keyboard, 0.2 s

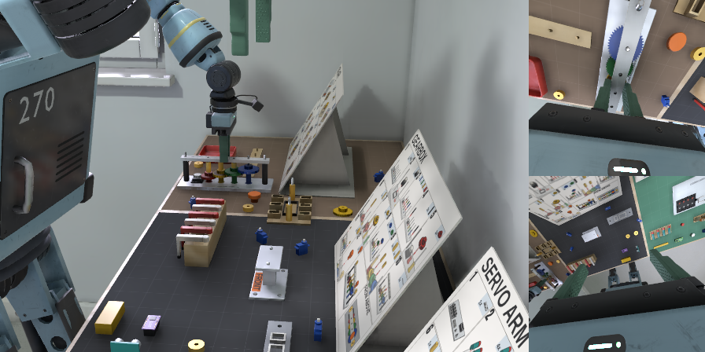R -16 122 857, 0 100 0, -24 0 -97, 110. L -100 515 1533, -1 100 0, -10 0 -100, 21. Base. Camera 600, 0 35 94, 100 0 0

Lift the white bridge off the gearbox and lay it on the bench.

L> r14 x11
